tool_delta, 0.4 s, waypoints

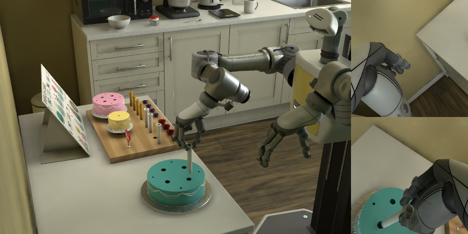R 42 736 1260, 0 100 0, -98 0 -21, 11, tips 16 36 133, 26 61 135, 7 65 135, -11 47 60. L 275 603 979, -1 100 0, 97 1 23, 104, tips 9 10 133, 25 -112 135, 6 -113 135, -11 -113 131. Base. Camera 947, 0 45 89, 100 1 0

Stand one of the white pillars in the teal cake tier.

R500502529500499500489t500511496i499495498m500494497r500500500 L500500500499500500500 B500500500
